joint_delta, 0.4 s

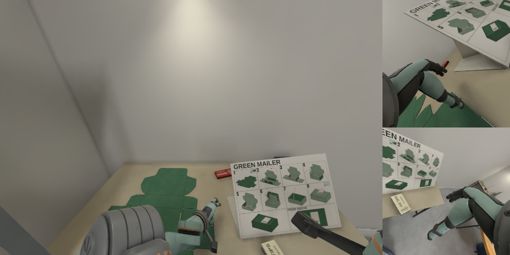R joints 137 35 -91 123 -118 91 -90, 340 44 342, 0 0 -100, 100 0 0, 81, tips 13 -10 103, 18 89 104, 3 90 105. L joints -31 22 1 135 -6 -54 68, 315 379 50, 41 13 -90, -78 -47 -42, 77, tips 13 5 104, 18 -84 105, 3 -84 105. Torso joints 263. Base. Head 62 21. Camera 92 83 645, 40 82 -40, 88 -47 -9

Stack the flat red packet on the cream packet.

R501501501500501501499500 L639527623400687332534500t500500500i500500500m500500500 B500500500
